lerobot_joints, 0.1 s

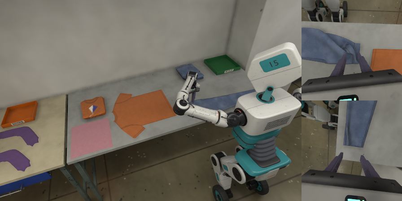R joints 116 74 -93 109 -75 108 -53, 380 -378 922, 0 0 -100, 100 1 0, 71. L joints 126 62 -114 108 108 -93 53, 418 318 893, 1 0 -100, -18 98 0, 44. Torso joints 212. Base. Camera -563 867 1936, 72 -17 -67, -29 -95 -8
{"right_j1.pos": 116.4, "right_j2.pos": 74.4, "right_j3.pos": -93.2, "right_j4.pos": 109.5, "right_j5.pos": -75.5, "right_j6.pos": 108.2, "right_j7.pos": -53.3, "right_grip.pos": 55, "left_j1.pos": 126.4, "left_j2.pos": 62.3, "left_j3.pos": -113.7, "left_j4.pos": 107.9, "left_j5.pos": 107.8, "left_j6.pos": -93.5, "left_j7.pos": 53.3, "left_grip.pos": 35, "t1.pos": 212.3, "forward.pos": 0.0, "left.pos": 0.0, "turn_left.pos": 0.0}

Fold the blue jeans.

{"right_j1.pos": 116.4, "right_j2.pos": 74.4, "right_j3.pos": -93.2, "right_j4.pos": 109.5, "right_j5.pos": -75.5, "right_j6.pos": 108.2, "right_j7.pos": -53.3, "right_grip.pos": 55, "left_j1.pos": 126.3, "left_j2.pos": 62.1, "left_j3.pos": -113.6, "left_j4.pos": 107.9, "left_j5.pos": 107.9, "left_j6.pos": -93.7, "left_j7.pos": 52.7, "left_grip.pos": 35, "t1.pos": 212.3, "forward.pos": 0.1, "left.pos": 0.0, "turn_left.pos": 0.0}
